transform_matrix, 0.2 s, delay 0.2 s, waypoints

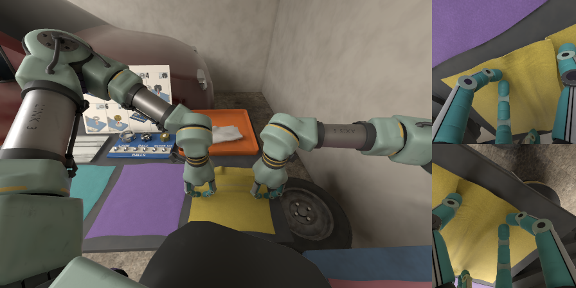R 410 -30 25, -2 -1 -100, -94 -34 2, 48, tips 0 -72 147, 10 6 146, -10 5 147. L 356 157 24, -2 -1 -100, 94 34 -2, 58, tips 0 88 145, 10 -6 147, -10 -6 147. Base. Head 18 42. Camera 105 27 483, 70 23 -67, 31 -95 0
right matrix: 0.336 -0.942 -0.016 0.410 -0.942 -0.336 -0.010 -0.030 0.004 0.018 -1.000 0.025; gripper: 0.048; thumb: 0.000 -0.072 0.147; index: 0.010 0.006 0.146; middle: -0.010 0.005 0.147
left matrix: -0.343 0.939 -0.020 0.356 0.939 0.343 -0.014 0.157 -0.006 -0.024 -1.000 0.024; gripper: 0.058; thumb: 0.000 0.088 0.145; index: 0.010 -0.006 0.147; middle: -0.010 -0.006 0.147
base: 0.000 0.000 0.000
head: 0.314 0.732

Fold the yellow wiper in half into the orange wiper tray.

right matrix: 0.343 -0.939 -0.014 0.410 -0.939 -0.343 0.000 -0.030 -0.005 0.013 -1.000 0.026; thumb: 0.000 -0.073 0.147; middle: -0.010 0.006 0.146
left matrix: -0.343 0.939 -0.013 0.359 0.939 0.343 -0.001 0.158 0.004 -0.012 -1.000 0.024; thumb: 0.000 0.085 0.146
base: 0.000 0.000 -0.001
head: 0.311 0.732
